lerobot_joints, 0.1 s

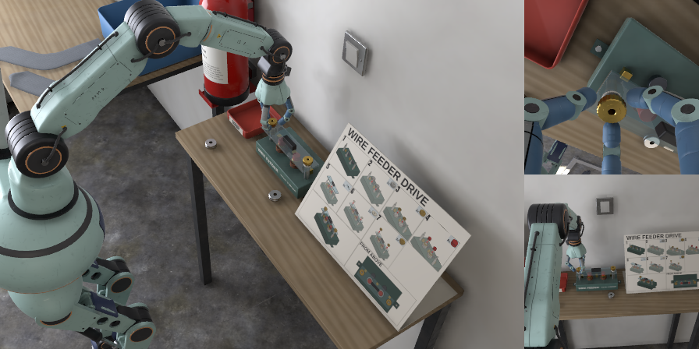R joints -1 41 73 -1 57 85, 594 4 121, 0 -1 -100, 11 -99 1, 32, tips 0 -24 147, 21 12 147, -21 12 146. Torso joints 269. Base. Camera -75 -1178 1361, 32 60 -73, 88 -47 1
{"j1.pos": -0.5, "j2.pos": 41.5, "j3.pos": 73.1, "j4.pos": -0.6, "j5.pos": 57.2, "j6.pos": 84.7, "grip.pos": 23, "thumb_x.pos": 0.0, "thumb_y.pos": -24.5, "thumb_z.pos": 146.9, "index_x.pos": 20.8, "index_y.pos": 12.4, "index_z.pos": 146.8, "middle_x.pos": -20.8, "middle_y.pos": 12.1, "middle_z.pos": 146.4, "t1.pos": 269.2, "forward.pos": 0.0, "left.pos": 0.0, "turn_left.pos": 0.0}

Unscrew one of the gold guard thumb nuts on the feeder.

{"j1.pos": -0.5, "j2.pos": 41.6, "j3.pos": 72.7, "j4.pos": -0.5, "j5.pos": 57.6, "j6.pos": 113.1, "grip.pos": 23, "thumb_x.pos": 0.0, "thumb_y.pos": -24.4, "thumb_z.pos": 147.0, "index_x.pos": 20.3, "index_y.pos": 12.1, "index_z.pos": 146.3, "middle_x.pos": -21.1, "middle_y.pos": 12.2, "middle_z.pos": 146.5, "t1.pos": 269.2, "forward.pos": 0.0, "left.pos": 0.0, "turn_left.pos": 0.0}
